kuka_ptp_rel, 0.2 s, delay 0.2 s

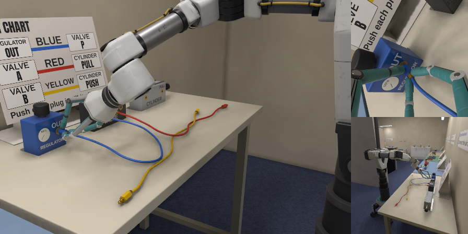R joints 97 -14 -115 71 -138 61 98, 684 270 56, 79 16 -59, -57 -12 -81, 12, tips 0 -17 199, 9 5 197, -9 5 197. Torso joints 316. Base. Camera -114 733 392, 62 -72 -31, -75 -66 1

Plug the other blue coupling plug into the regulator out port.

PTP_REL {A1 -0.19, A2 -0.09, A3 0.22, A4 -1.14, A5 0.30, A6 -0.60, A7 -0.96}
GRIP(0.0)
